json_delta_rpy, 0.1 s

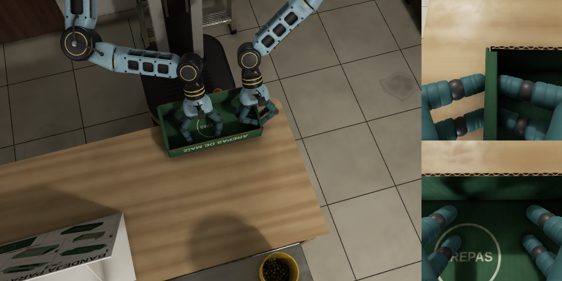R 550 -51 26, 57 -1 -82, -1 -100 0, 69, tips 19 -43 129, 19 43 129, -19 43 129, -19 -43 129. L 566 121 26, 64 0 -77, -1 -100 -1, 4, tips 19 9 106, 19 -11 108, -19 -11 105, -19 10 106. Base. Camera 997 -146 1165, -34 9 -93, 26 96 0

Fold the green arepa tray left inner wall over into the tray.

{"right": {"position": {"x": -0.3, "y": -0.1, "z": 0.2}}, "left": {"position": {"x": 0.2, "y": 0.0, "z": -3.0}, "rotation": {"roll": 0.4, "pitch": -0.2, "yaw": 0.3}, "grip": 0.00, "middle": {"middle_x": 0.0, "middle_y": -1.0, "middle_z": 0.9}}}
